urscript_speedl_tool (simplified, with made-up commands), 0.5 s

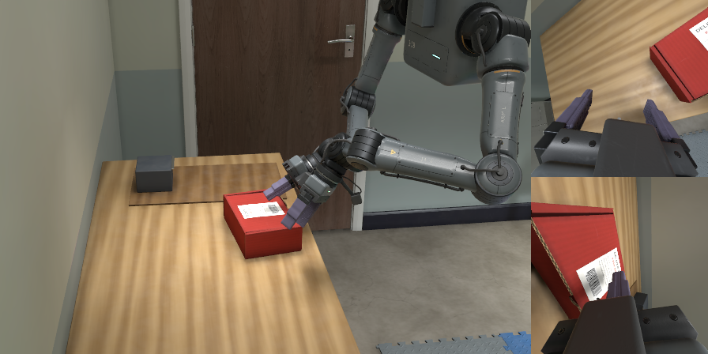R 15 828 1657, -84 48 -25, -46 -88 -14, 0. L 76 790 1436, -55 82 -17, 35 41 84, 93. Base. Camera 948, 0 42 91, 100 -1 0

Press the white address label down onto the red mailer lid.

right: speedl(in_tool([0.000, -0.007, 0.125, 0.19, -0.01, -0.01]), a=5)
right: rq_move(255)
left: speedl(in_tool([0.000, -0.001, -0.001, 0.00, 0.00, 0.00]), a=5)
left: rq_move(1)
set_base([0.000, 0.000, 0.000])
